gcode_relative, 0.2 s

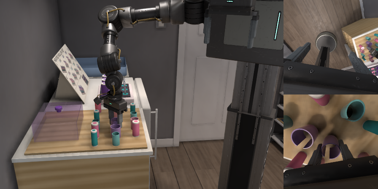R 350 -497 38, 0 0 -100, -21 -98 0, 45. L 457 -7 480, 0 0 -100, 0 -100 0, 110. Base. Camera 1235 196 622, -79 -49 -37, -53 85 0

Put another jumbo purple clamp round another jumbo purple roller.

T1 G91 G1 X0.0 Y-0.1 Z30.4 A0.0 B0.0 C0.0 S35.1
